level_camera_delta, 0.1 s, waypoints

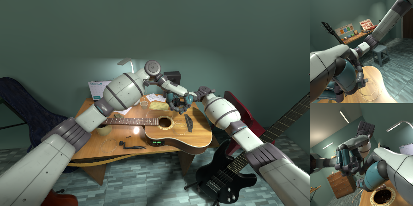R 128 425 450, -46 26 -85, -83 -46 31, 7, tips 22 39 154, 24 78 155, 8 54 93. L 129 409 417, 20 93 -31, -93 27 23, 0, tips 24 -47 134, 28 -65 136, 9 -55 85. Base. Head -6 40. Camera 637, 0 64 76, 100 0 0

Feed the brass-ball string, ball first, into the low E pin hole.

R500500500500500500493t500506500i501493500m500500499 L500500500500501500500t500498499i500503499m500500500 B500500500 E496500
